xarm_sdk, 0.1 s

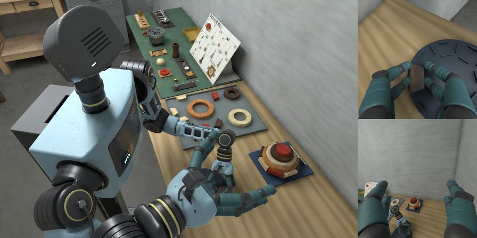R 397 -153 607, 65 76 -7, 75 -65 -11, 112, tips 19 -66 131, 19 66 131, -19 66 131, -19 -66 131. L 405 94 53, 2 -62 -79, -94 26 -23, 24, tips 19 20 131, 19 -20 131, -19 -21 131, -19 20 131. Base. Camera 354 -407 984, -15 68 -72, 98 20 -2
right.set_servo_cartesian([397.0, -153.4, 607.2, -122.8, -82.5, -8.1])
right.set_gripper_position(850)
right.move_thumb(18.6, -65.8, 131.2)
right.move_index(18.6, 65.7, 131.2)
right.move_middle(-18.6, 65.7, 131.2)
right.move_ring(-18.6, -65.7, 131.2)
left.set_servo_cartesian([405.2, 94.1, 53.5, -163.7, -35.1, -115.3])
left.set_gripper_position(184)
left.move_thumb(18.6, 20.4, 131.1)
left.move_index(18.6, -20.0, 130.7)
left.move_middle(-18.6, -21.2, 131.5)
left.move_ring(-18.6, 20.5, 131.1)
base.move(0.0, 0.0, 0.0)

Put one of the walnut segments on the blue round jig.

right.set_servo_cartesian([398.2, -153.7, 606.8, -123.1, -82.5, -7.8])
left.set_servo_cartesian([408.4, 93.9, 51.4, -168.7, -35.9, -112.4])
left.set_gripper_position(238)
left.move_thumb(18.6, 25.4, 131.1)
left.move_index(18.6, -25.0, 130.7)
left.move_middle(-18.6, -13.2, 128.5)
left.move_ring(-18.6, 12.5, 128.1)
base.move(-0.1, 0.0, 0.0)
